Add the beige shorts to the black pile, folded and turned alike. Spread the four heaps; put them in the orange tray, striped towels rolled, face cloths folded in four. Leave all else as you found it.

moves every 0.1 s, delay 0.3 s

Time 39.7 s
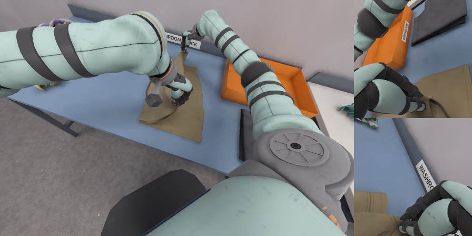C559 R517593412487599503454491588000t514531605i518541605m504539605e571562327 L507575306491600502408493461000t514464605i518452606m504454606e420536271 E471549

R496496499 B497497500
R497498498
hold
R499498499
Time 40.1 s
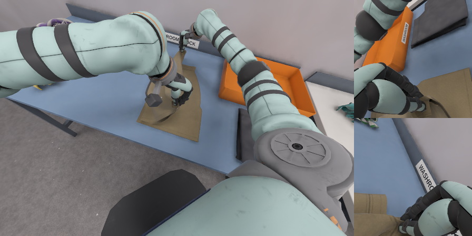C559 R515593412487599503454491588000t514531605i518541605m504539605e569562328 L507576306491600502408493461000t514464605i518452606m504454606e421536271 E471549

hold
hold
hold
hold
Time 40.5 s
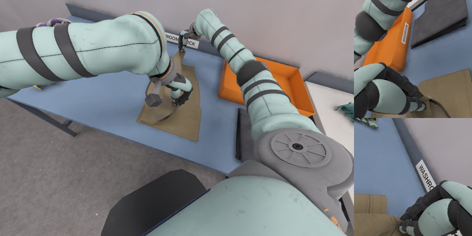C559 R514593413487599503454491588000t514531605i518541605m504539605e568562328 L507575307491600502408493461000t514464605i518452606m504454606e421536271 E471549

hold
hold
R502500497501499502500 L504504498500502501500
R506503495502499504500 L509509497500503502500
R508504495502499504500 L511510496501503502500
